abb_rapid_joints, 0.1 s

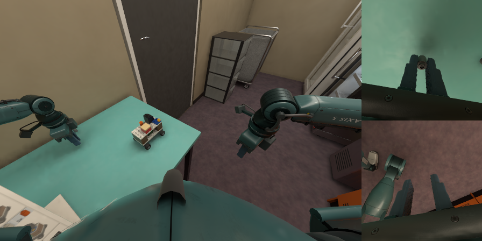R joints 96 68 -101 135 -93 85 33, 320 -242 113, 0 -1 -100, 56 -83 1, 30. L joints 97 70 -118 87 94 -69 -42, 451 453 39, 0 0 -100, 85 52 0, 14. Torso joints 288. Base. Head -3 46. Camera 110 -4 497, 70 -4 -72, -5 -100 0
T_ROB_R: MoveAbsJ [95.6,67.5,-101.3,134.8,-92.9,84.6,33.4], vmax, fine, tool0;
T_ROB_R: g_MoveTo 29.7;
T_ROB_L: MoveAbsJ [97.5,69.5,-117.6,87.2,93.9,-69.5,-42.0], vmax, fine, tool0;
T_ROB_L: g_MoveTo 14.3;
Set_torso [288.1];
Set_base [0.0,0.0,0.0];
Set_head [-3.0,45.7];

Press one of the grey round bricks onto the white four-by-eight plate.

T_ROB_L: MoveAbsJ [100.5,69.6,-115.7,91.5,93.6,-74.4,-45.3], vmax, fine, tool0;
T_ROB_L: g_MoveTo 0.0;
Set_base [-0.1,0.0,0.0];
